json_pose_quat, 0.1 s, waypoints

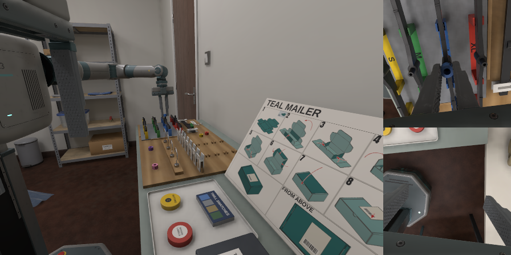R 457 -392 277, 0 0 -100, 0 -100 0, 128. L 503 525 109, 4 -16 -99, 97 24 0, 19. Base. Camera 612 -589 352, 5 96 -29, 100 -6 -3
{"right": {"position": [0.457, -0.392, 0.277], "rotation": [0.000, -1.000, 0.000, 0.001], "gripper": 0.128}, "left": {"position": [0.503, 0.525, 0.109], "rotation": [0.068, 0.613, 0.785, -0.051], "gripper": 0.019}, "base": [0.000, 0.000, 0.000]}

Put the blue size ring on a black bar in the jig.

{"right": {"rotation": [0.001, -1.000, 0.000, 0.001]}, "left": {"position": [0.503, 0.521, 0.108], "rotation": [0.068, 0.614, 0.785, -0.051], "gripper": 0.000}}
